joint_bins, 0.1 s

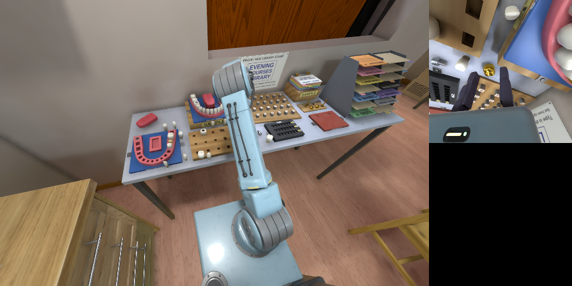R joints -8 47 -36 81 8 73 -2, 638 -129 1003, -1 1 -100, 78 63 0, 39. Torso joints 552. Base. Head -14 51. Camera 14 166 1534, 61 -16 -78, -25 -97 0

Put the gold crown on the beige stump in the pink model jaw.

134 134 129 124 131 126 129 138 128 128 128 128 128 128
